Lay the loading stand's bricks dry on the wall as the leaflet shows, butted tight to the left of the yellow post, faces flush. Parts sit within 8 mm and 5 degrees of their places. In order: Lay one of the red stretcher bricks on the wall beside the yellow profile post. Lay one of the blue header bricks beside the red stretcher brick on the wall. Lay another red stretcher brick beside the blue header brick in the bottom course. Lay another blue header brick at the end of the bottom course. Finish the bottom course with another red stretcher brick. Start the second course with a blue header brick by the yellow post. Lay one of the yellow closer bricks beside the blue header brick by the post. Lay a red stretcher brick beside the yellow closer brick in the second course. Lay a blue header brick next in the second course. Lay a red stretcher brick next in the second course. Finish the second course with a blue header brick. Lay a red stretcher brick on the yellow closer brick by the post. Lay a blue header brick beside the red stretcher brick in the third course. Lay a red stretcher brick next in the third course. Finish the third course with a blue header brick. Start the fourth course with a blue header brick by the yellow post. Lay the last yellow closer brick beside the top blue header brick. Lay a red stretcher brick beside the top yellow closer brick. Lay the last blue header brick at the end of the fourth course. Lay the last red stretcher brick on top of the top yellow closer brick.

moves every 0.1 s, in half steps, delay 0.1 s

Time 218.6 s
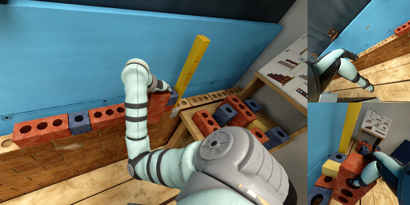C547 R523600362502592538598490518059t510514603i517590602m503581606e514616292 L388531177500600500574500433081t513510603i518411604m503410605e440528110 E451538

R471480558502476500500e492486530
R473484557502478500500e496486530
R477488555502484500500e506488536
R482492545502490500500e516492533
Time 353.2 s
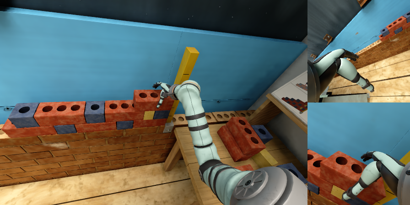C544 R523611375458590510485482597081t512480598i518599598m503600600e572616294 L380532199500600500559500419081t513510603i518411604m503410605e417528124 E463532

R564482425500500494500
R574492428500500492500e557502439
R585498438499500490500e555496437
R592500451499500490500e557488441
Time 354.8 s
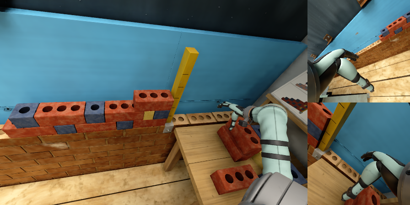C544 R607614357494599514483485597081t512479598i518599598m503600600e607607264 L380532200500600500559500419081t513510603i518411604m503410605e417528124 E463532

R602518497501502484500e510490505
R602518497501502484500e510490509
R602518495499504486500e511486513
R600518495499504486500e513484517
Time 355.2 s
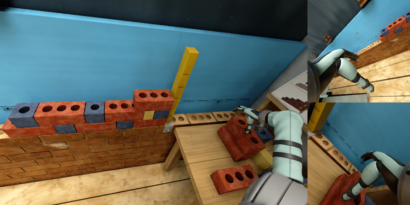C544 R630618357505599515482486597081t512479598i518599598m503600600e609604265 L380532200500600500559500419081t513510603i518411604m503410605e417528124 E463532

R602516495501502486500e515480521
R602516495501502488500e515476527
R600516495501502490500
R596516495500502492500
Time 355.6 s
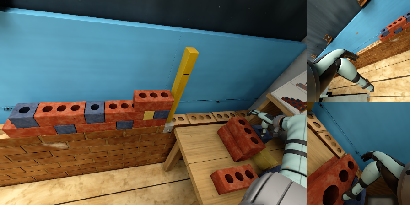C544 R653622358513598516482486597081t512479598i518599598m503600600e612599270 L380532200500600500559500419081t513510603i518411604m503410605e417528124 E463532

R586514496500502494500
R568512495
R544512496
R524510499
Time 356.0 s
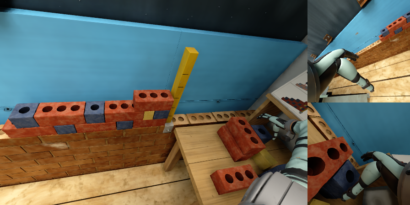C544 R670626357515597517482486597081t512479598i518599598m503600600e616590279 L380532200500600500559500419081t513510603i518411604m503410605e417528124 E463532

R510504499
hold
hold
hold
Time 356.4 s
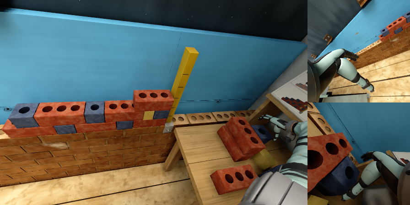C544 R672627358516597516483486598081t512479598i518599598m503600600e617587281 L380532200500600500559500419081t513510603i518411604m503410605e417528124 E463532

hold
R500500500
hold
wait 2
R498504498
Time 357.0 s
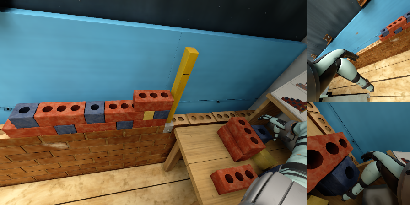C544 R672628358516597516483487598081t512479598i518599598m503600600e617587282 L380532200500600500559500419081t513510603i518411604m503410605e417528124 E463532

R498514498
R498528498500500498500
R498538498
R500538496
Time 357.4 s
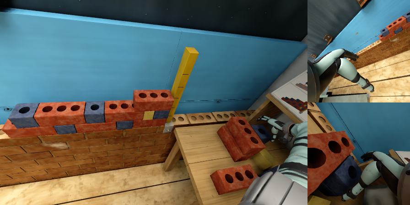C544 R672632358517597516483487598081t512479598i518599598m503600600e616588282 L380532200500600500559500419081t513510603i518411604m503410605e417528124 E463532

R500532498
R500522498
R500512498
hold
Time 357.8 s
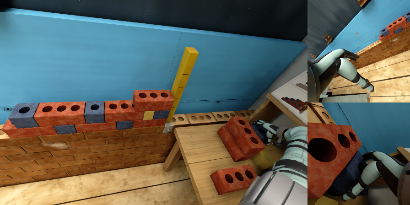C544 R672640358517597516483487598081t512479598i518599598m503600600e615588284 L380532200500600500559500419081t513510603i518411604m503410605e417528124 E463532

R500498498
Rt500503501i500499501m500496502
Rt500506503i500497503m500494504
Ri500502499m500494503
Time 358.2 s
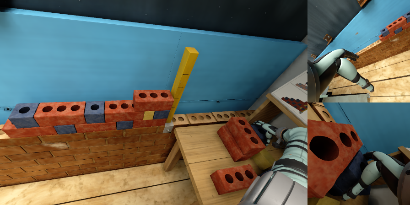C544 R672640358517597516483487598081t512480598i518599598m503598601e614588285 L380532200500600500559500419081t513510603i518411604m503410605e417528124 E463532

Rt500503502m500494503
Rm500494502
Rm500495502
Rt500504502m501500500
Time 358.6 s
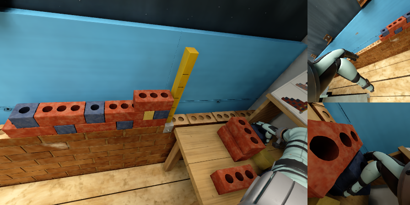C544 R672641358517597516483487598081t512485601i518601597m503592604e614588285 L380532200500600500559500419081t513510603i518411604m503410605e417528124 E463532

Rt500506503
R500496498t500507503
Rt501507502i500496502m500496501
Rt501521504i500487505m500490502
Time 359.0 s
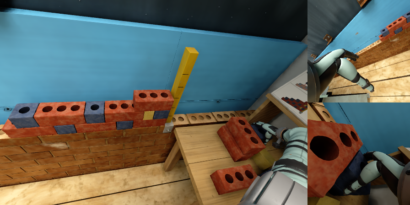C544 R672640358517597516483487598081t512489603i518601597m504592604e614588285 L380532200500600500559500419081t513510603i518411604m503410605e417528124 E463532

Rt501536503i499479507m500484502
Rt501540501i499478506m500481501
R500500500500502500500m500480501
Rt501532500i500479505
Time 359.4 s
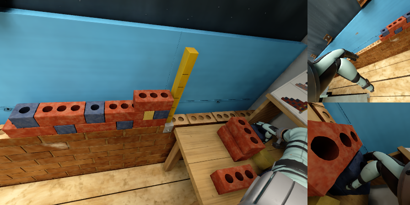C544 R672640358517597517483486598081t513498605i517595599m504591605e615588285 L380532200500600500559500419081t513510603i518411604m503410605e417528125 E463532

Ri500480505m500479501
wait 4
R500500500
hold
hold
R502490502
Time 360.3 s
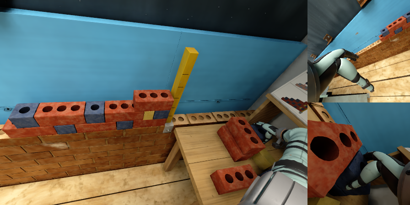C544 R672640358517597517483486597081t512497605i517594599m504591605e614589285 L380532200500600500559500419081t513510603i518411604m503410605e417528124 E463532

R504478502496500500500
R510452505
R514424507t499533500i500482505
R510402509
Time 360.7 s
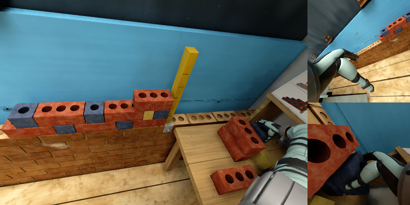C544 R673635358517597515483488598081t514497605i517594599m504590605e615586284 L380531200500600500559500419081t513510603i518411604m503410605e416528124 E463532

R503398512
R483416511
R458436510502502498500
R430452504502502496500e488554459
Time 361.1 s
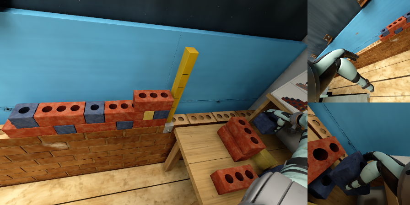C544 R671617361517597515483488598081t513497605i518594599m504590605e618582283 L380531200500600500559500419081t513510603i518411604m503410605e416528124 E463532

R406460499502500496500
R392468495502500496500
R388474494502500496500
R389480492502500496500t498533500i500482505
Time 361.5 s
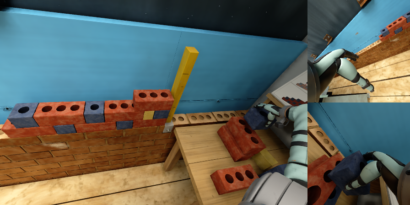C544 R650610360522596516484488598081t513497605i518594599m504590605e615594272 L380531200500600500559500419081t513510603i518411604m503410605e416528124 E463532

R389484492502500496500e475536473
R390484494502500496500
R388484496502500496500
R388484496502500496500
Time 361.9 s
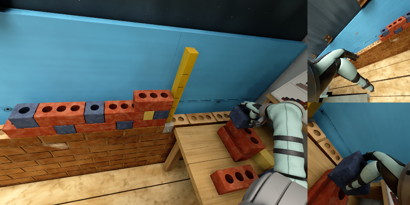C544 R623609358527595516484488598081t512497605i518594600m504590605e610603265 L380532200500600500559500419081t513510603i518411604m503410605e416528124 E463532

R390480498e478522509
R390480498500498498500
R390478500
R390476500
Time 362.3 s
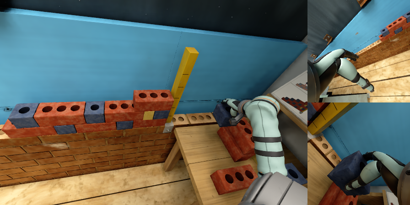C544 R602607357530594517484488598081t512497605i518594600m504590605e606606266 L380532200500600500559500419081t513510603i518411604m503410605e417528124 E463532

R390474502500498502500i500483505m499479501e478512547
R390474504500496504500
R392474505500496506500
R392472505500496506500
